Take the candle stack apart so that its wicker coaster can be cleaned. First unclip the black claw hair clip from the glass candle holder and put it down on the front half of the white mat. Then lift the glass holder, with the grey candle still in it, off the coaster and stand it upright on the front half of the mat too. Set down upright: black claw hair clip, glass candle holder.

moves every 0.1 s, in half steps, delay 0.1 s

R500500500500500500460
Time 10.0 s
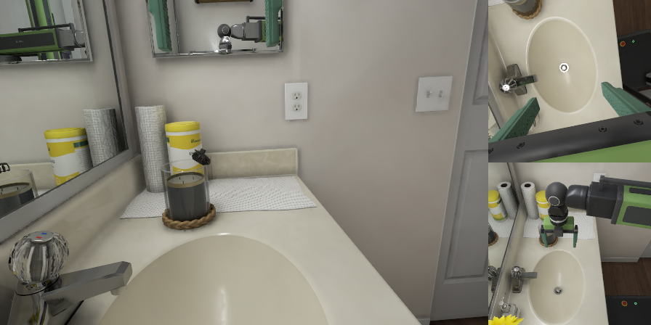C514 R491487331500600500600500505110e516420327

R496500516500498500460
R490500540500494500460
R480500571500488500460
R474500597500484500500
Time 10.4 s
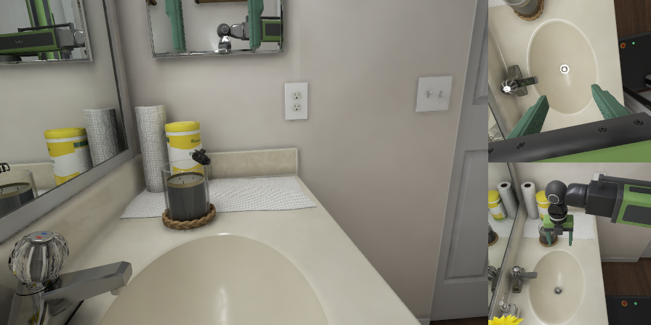C514 R490487336500600500600500508061e514420331

R470500613500482500500
R468500621500480500500
R467500623500480500500
R466500624502480501500
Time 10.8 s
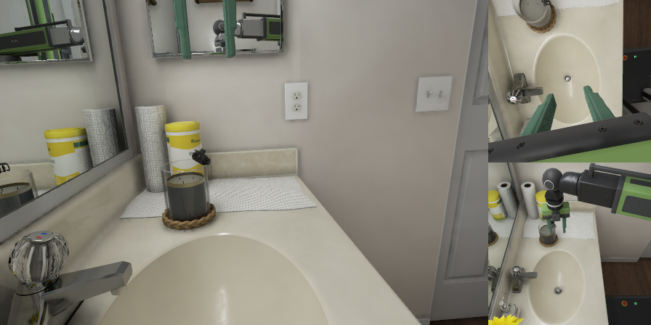C514 R484487355500600499598500519050e508420348

R466500624502480501500
R467500623502480501500
R467500623502480501500
R466500624502480501500
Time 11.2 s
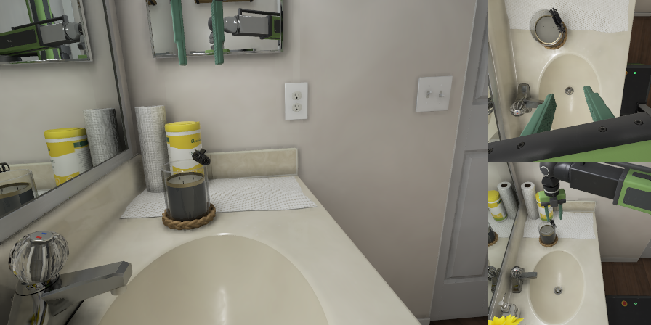C514 R479487376500600499595500531050e502420366

R466500624502480501500
R467500623500480500500
R469500619500482500500
R471500614502482501500
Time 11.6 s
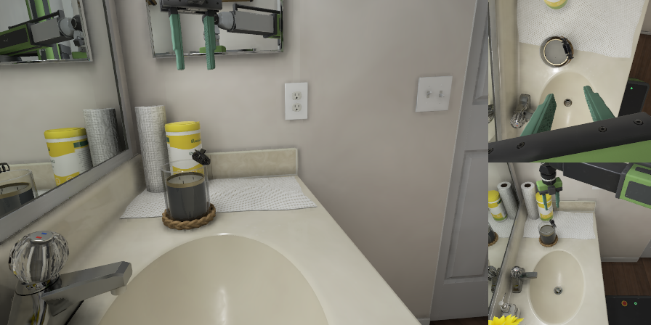C514 R473487397500600499591500541050e495420385

R474500600502484501500
R478500579502486501500
R484500555
hold
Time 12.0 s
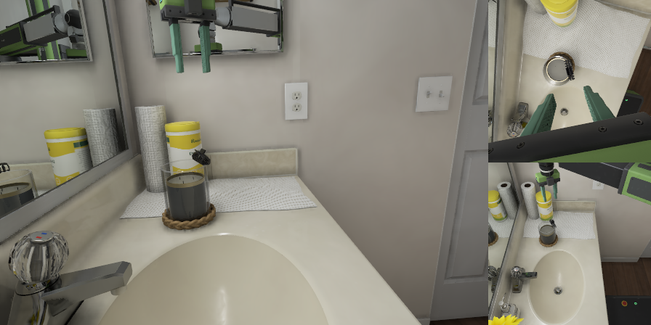C514 R469487411500600499587500549050e490420398

hold
hold
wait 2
R500506500e498506499
R500518500e498518499
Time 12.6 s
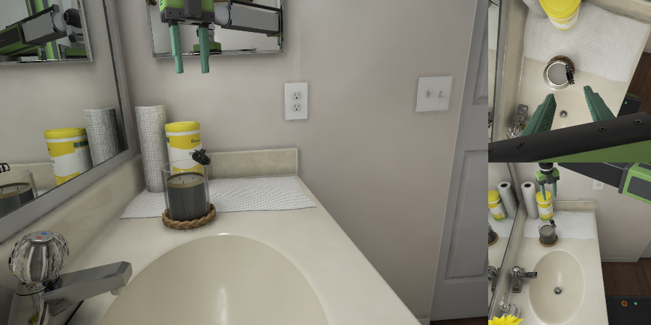C514 R469487413500600500587500549050e490420399

R500532500e498532499
R500546500e500544500
R500558500e500552500
R500570500e500556500
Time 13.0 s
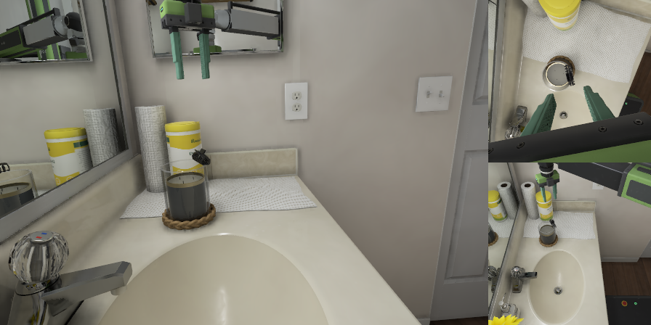C514 R469492413500600500587500549050e490426399

R500572500e499558502
R501570503e499558502
R501570503e499558502
R500570500e500558500
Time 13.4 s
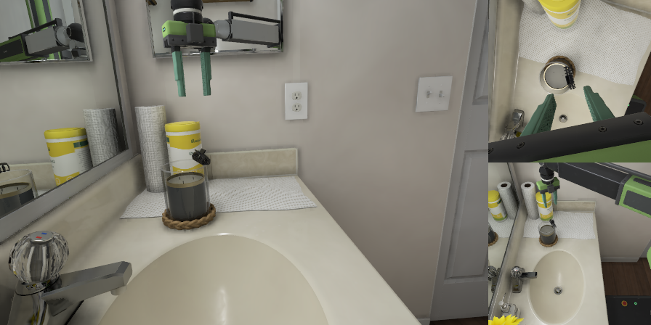C514 R469502413500600500587500549050e490436400

R500572500e498558499
R500570500e498558499
R500570500e498558499
R500570500e498558499
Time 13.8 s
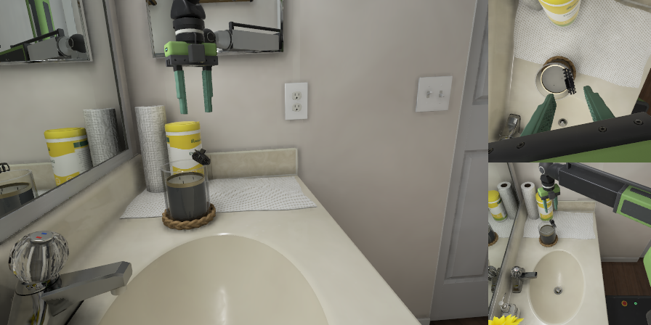C514 R469512413500600500587500549050e490446399

R500570500e498558499
R500570500e498558499
R500570500e500558500
R500570500e500558500
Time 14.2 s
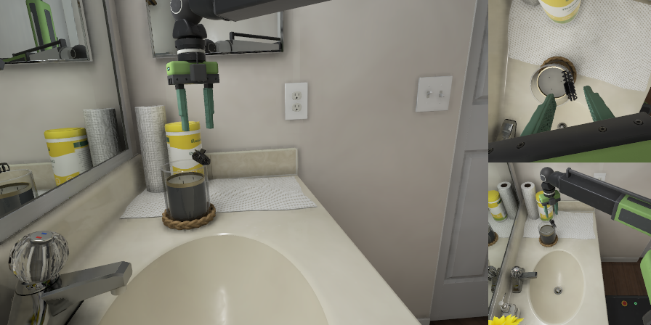C514 R469522413500600500587500549050e490456399

R500566500e500558500
R500556500e500558500
R500542500e500542500
R500524500e500524500
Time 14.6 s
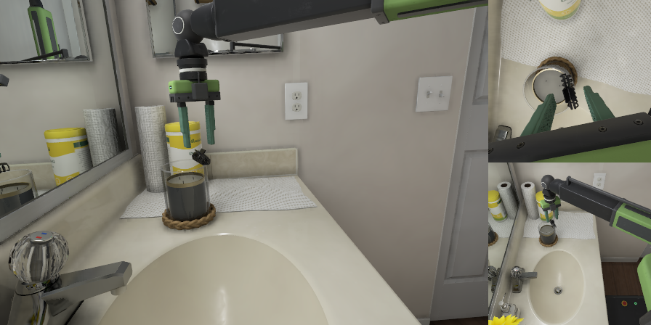C514 R469532413500600500587500549050e490466399

hold
hold
hold
R502500501500500500489
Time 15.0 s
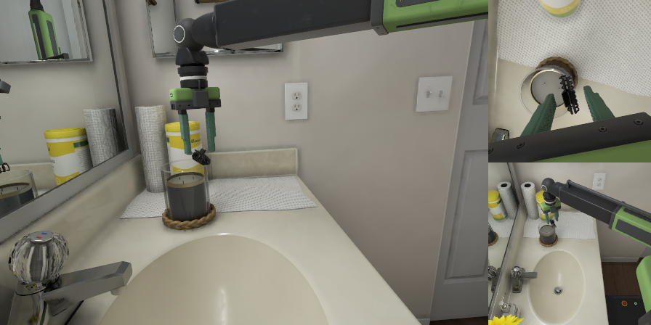C514 R469534413500600500587500549050e490467399

R503500499500500500479
hold
hold
hold
R500500500500500500478
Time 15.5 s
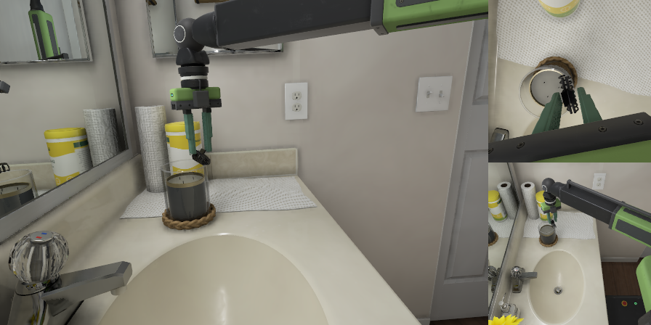C514 R469534413500600500587500549029e490467399

hold
hold
hold
hold
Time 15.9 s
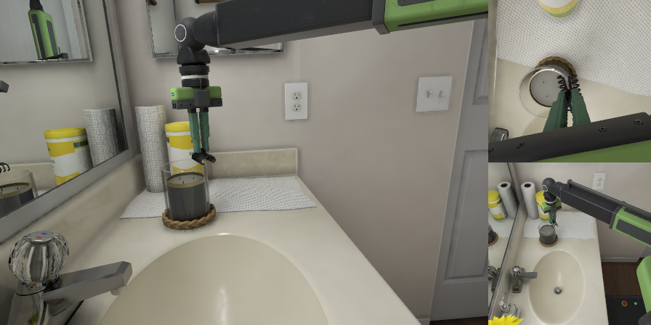C514 R469534413500600500587500549010e490467399

hold
hold
R500496500
R502484501e500484500
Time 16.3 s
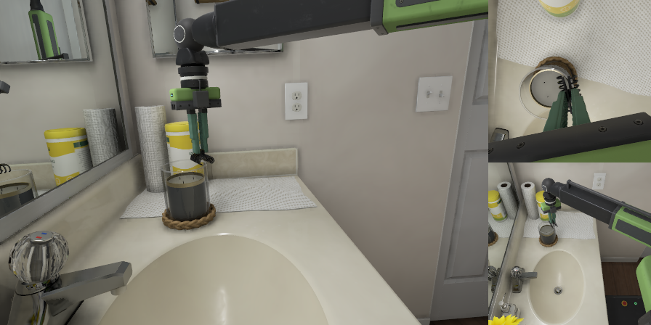C514 R469534412500600500587500549009e490467399

R500472500e500472500
R500468500e498468499
R500476500e497476501
hold
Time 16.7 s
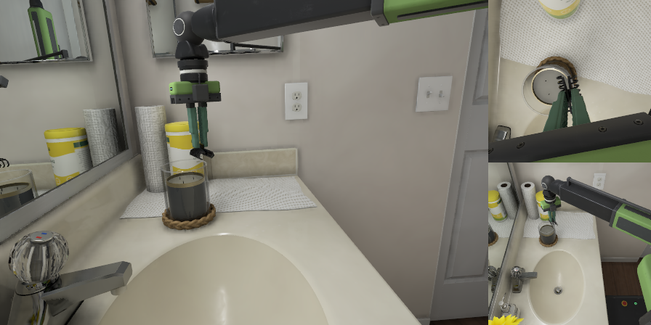C514 R469529412500600500587500549009e490462399

hold
hold
R526500511
R555500525
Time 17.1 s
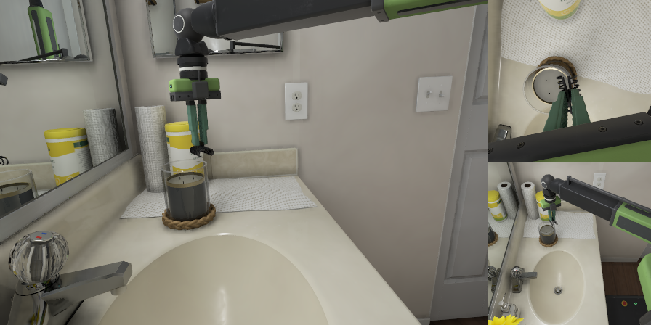C514 R470529413500600500587500549009e491462399

R588498540
R611498547
R624500552
R629500555501500498507
